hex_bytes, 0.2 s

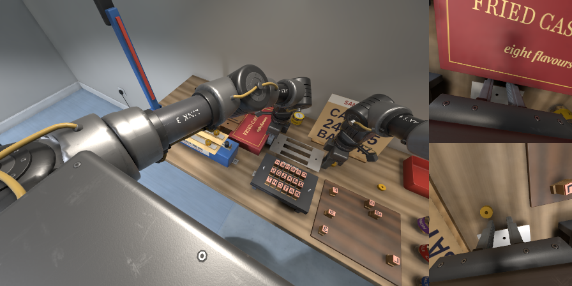R 446 610 363, 0 100 0, -52 0 -85, 27. L 250 610 483, 0 100 0, 53 0 85, 27. Base. Camera 623, 0 80 60, 100 0 0

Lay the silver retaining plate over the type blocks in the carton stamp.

7CA7FF80D800800800C117C980A814800800800C09800800800
